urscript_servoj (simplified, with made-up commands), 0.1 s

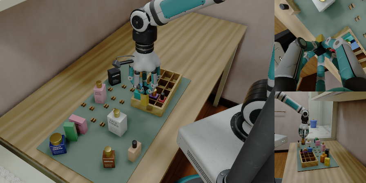R joints -34 1 123 7 61 89, 357 236 953, -15 4 -99, 52 -85 -11, 15, tips 0 -17 145, 17 -6 146, 7 13 145, -7 13 144, -17 -6 146. Torso joints 581. Base. Camera -215 538 1545, 66 -31 -69, -42 -91 1
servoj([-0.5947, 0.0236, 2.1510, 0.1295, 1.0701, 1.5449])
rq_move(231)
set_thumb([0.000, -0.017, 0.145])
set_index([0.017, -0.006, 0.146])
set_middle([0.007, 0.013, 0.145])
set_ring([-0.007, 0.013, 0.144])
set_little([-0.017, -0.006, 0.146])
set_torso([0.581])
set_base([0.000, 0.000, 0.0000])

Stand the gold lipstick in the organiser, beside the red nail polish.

servoj([-0.4652, 0.0325, 2.1781, 0.1185, 1.0657, 1.3544])
rq_move(255)
set_thumb([0.000, 0.008, 0.128])
set_index([-0.016, 0.005, 0.120])
set_middle([-0.002, -0.016, 0.124])
set_ring([0.001, -0.014, 0.125])
set_little([0.017, 0.004, 0.119])
set_base([0.000, 0.000, 0.0001])
